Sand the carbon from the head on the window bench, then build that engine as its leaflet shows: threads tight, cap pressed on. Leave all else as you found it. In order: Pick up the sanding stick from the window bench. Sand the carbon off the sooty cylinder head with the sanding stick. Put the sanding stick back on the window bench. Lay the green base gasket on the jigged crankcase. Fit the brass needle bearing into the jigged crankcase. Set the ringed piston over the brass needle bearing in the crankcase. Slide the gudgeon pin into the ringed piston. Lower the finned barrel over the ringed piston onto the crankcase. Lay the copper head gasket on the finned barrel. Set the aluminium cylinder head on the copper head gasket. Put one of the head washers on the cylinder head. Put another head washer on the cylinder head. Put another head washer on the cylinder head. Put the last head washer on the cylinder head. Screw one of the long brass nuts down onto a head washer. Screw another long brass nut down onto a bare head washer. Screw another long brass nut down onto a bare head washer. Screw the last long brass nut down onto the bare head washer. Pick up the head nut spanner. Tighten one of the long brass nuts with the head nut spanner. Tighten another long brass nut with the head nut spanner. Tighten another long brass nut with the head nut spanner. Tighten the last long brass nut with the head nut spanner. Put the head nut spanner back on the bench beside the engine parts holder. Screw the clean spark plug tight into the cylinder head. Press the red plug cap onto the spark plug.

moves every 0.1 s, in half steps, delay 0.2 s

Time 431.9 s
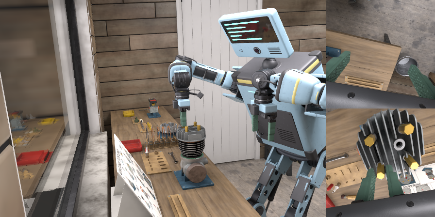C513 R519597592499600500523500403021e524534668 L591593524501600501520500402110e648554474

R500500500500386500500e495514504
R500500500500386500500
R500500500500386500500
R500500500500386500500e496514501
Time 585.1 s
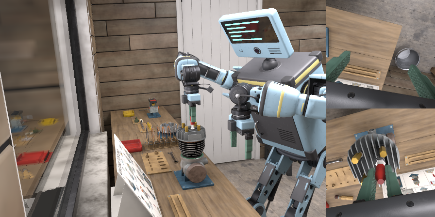C513 R529590582499600499518499402018e526529659 L567603508501600501520500402110e636559478

R500524500
R500526500
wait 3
R499506498
R500510500
R500506500
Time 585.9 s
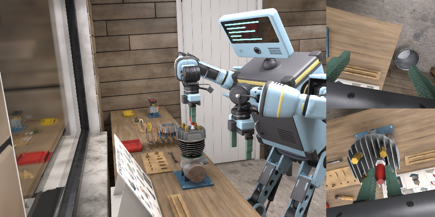C513 R529590582499600499518499402018e526529659 L567603508501600501520500402110e636559478

R500500500
R500498500
hold
hold
R500500500
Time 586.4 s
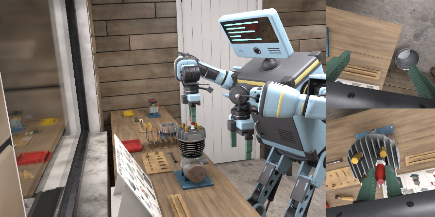C513 R529590582500600499518499402018e526529659 L566603508501600501520500402110e636559478

R500500500500500500518
hold
hold
R500502500
R500498500
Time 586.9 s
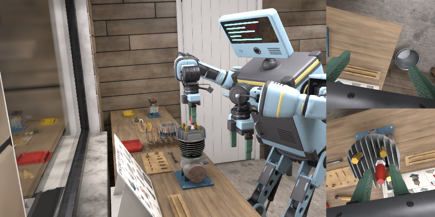C513 R529590582500600499518499402036e526529659 L566603508501600501520500402110e636559478

R500474500
R500450503
R499446518
R497452542e509480541
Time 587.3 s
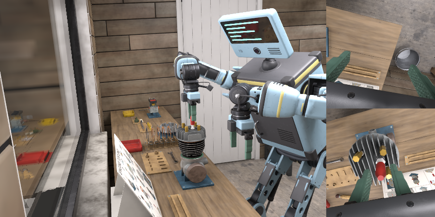C513 R529586582500600499518499402036e526529659 L566603508501600501520500402110e636559478

R497464575e509486571
R498474600e510498596
R498484602e504524598
R498490592e501536584
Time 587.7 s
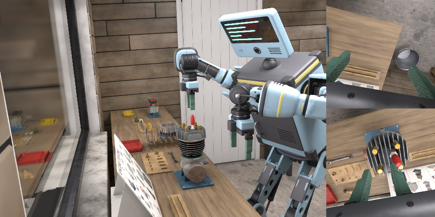C513 R529576594500600499518499402036e528525669 L566603508501600501520501402110e636559478

R497496572502500499500
R497496552
R499498526
R500500507
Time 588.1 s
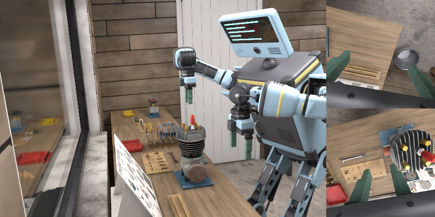C513 R528574613500600499518499402036e529530688 L566603508501600501520500402110e636559478

hold
hold
hold
hold
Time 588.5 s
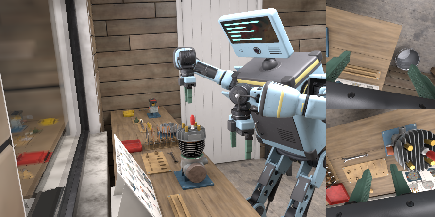C513 R528574615500600499518499402036e530531691 L566603508501600501520500402110e636559478

hold
R500500500
hold
hold
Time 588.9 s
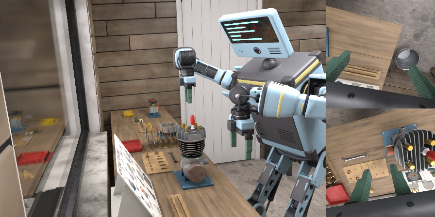C513 R528574615500600499518499402036e530531691 L566603508501600501520500402110e636559478

done
